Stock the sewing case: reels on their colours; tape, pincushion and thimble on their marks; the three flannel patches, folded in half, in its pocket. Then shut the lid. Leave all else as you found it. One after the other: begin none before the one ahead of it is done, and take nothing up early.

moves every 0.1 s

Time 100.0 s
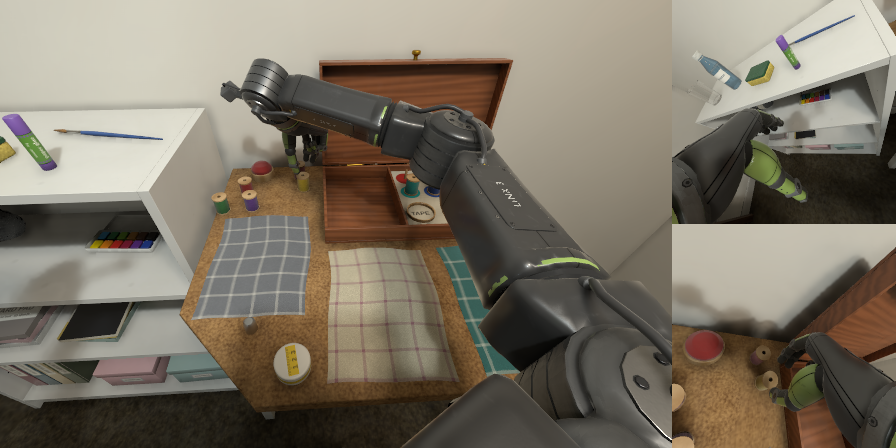C543 R481593392501600500545500589040t515520625i524574626m506574625r490540566l479538559e540554339 L386564296500600499552499415096t515512623i521394624m504394625r487393622l472396602e374553213 E469543

R501505500
hold
hold
R501499499
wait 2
R502499499
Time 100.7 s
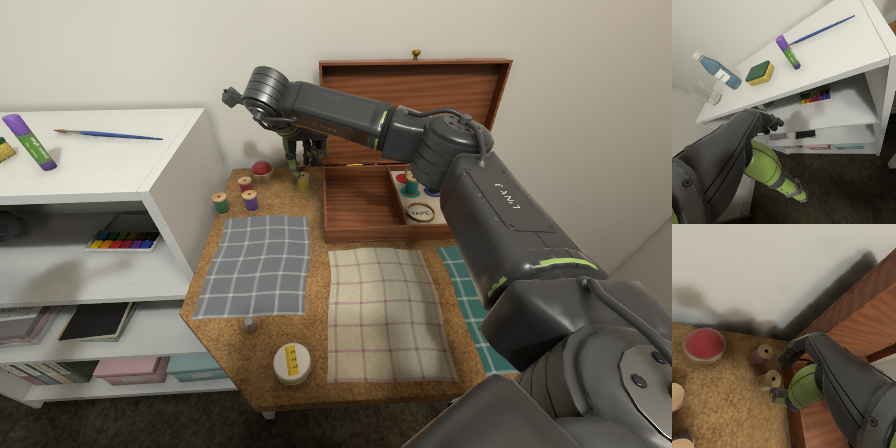C543 R481594393501600500545500589040t515520625i524574626m506574625r490540566l479538559e541555339 L386563296500600499552499415096t515512623i521394624m504394625r487393622l472396602e374553213 E469543

hold
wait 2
R500500499
R500502499
R499504498
R498506498
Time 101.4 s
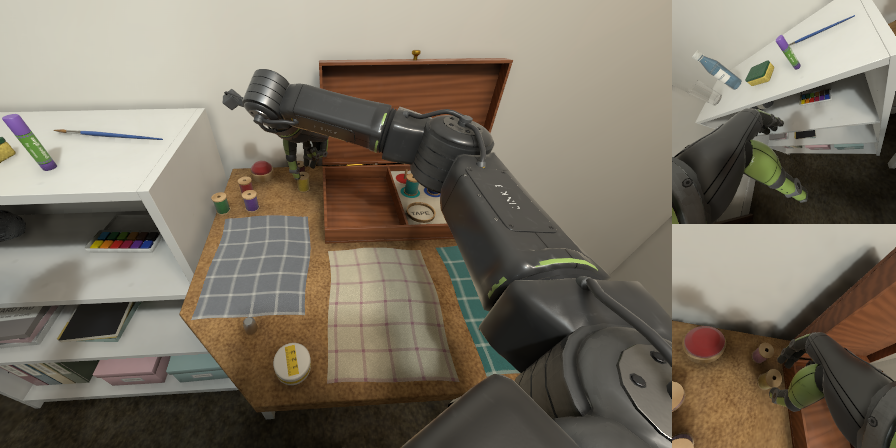C543 R481596392501600500545500589040t515520625i524574626m506574625r490540566l479538559e541555339 L386563296500600499552499415096t515512623i521394624m504394625r487393622l472396602e374553213 E469543

R499508498
R500509499499500501500
R500508499
R500507499500500500500
R501505499
